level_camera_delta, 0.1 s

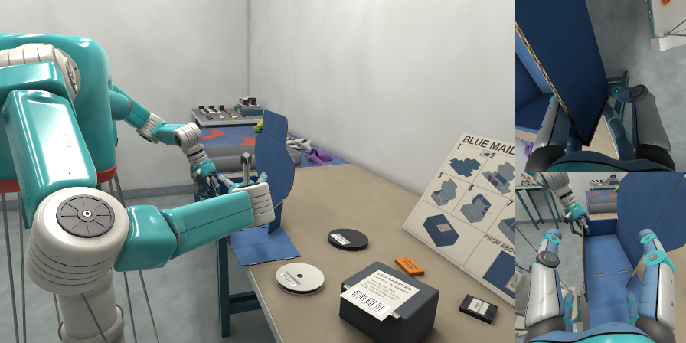R -34 296 756, -13 31 94, 72 68 -13, 126, tips 0 -73 123, 72 0 123, 0 73 123, -73 0 123. L -147 405 1059, 33 94 6, -67 28 -69, 19, tips 0 22 122, 19 0 122, 0 -11 120, -6 0 117. Base. Camera 1229, 0 29 96, 100 0 0

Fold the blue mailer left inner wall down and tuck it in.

R484531483490510499500t500500499i500500501m500500500r501500500 L500500500500500500530t500516501i518500500m500475502r476500505 B500500500
